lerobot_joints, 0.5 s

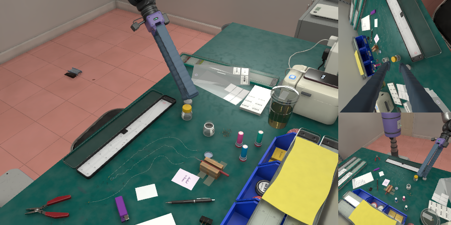R joints 31 73 67 -63 48 51, 699 -712 84, -19 -65 -73, 48 59 -65, 46. Torso joints 305. Camera -65 -1194 767, 60 46 -65, 58 -81 -3
{"j1.pos": 30.8, "j2.pos": 73.2, "j3.pos": 67.2, "j4.pos": -62.9, "j5.pos": 47.7, "j6.pos": 50.6, "grip.pos": 24, "t1.pos": 304.7}

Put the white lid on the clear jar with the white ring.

{"j1.pos": 30.9, "j2.pos": 70.2, "j3.pos": 79.0, "j4.pos": -82.2, "j5.pos": 39.2, "j6.pos": 23.0, "grip.pos": 24, "t1.pos": 304.8}
